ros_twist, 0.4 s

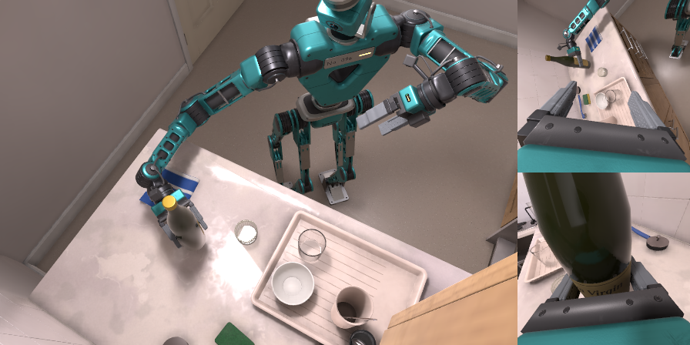R 439 -582 1043, 89 35 -29, 36 -93 0, 76. L 407 -84 1307, -15 -69 -71, -8 72 -69, 94. Camera 832 -450 2069, -45 9 -89, 28 96 -5

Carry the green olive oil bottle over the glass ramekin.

right_twist: {linear: {x: 0.000, y: 0.007, z: 0.018}, angular: {x: -0.02, y: -0.01, z: 0.01}}
right_gripper: {position: 0.066}
left_twist: {linear: {x: 0.001, y: -0.005, z: -0.003}, angular: {x: 0.01, y: -0.04, z: -0.03}}
left_gripper: {position: 0.094}
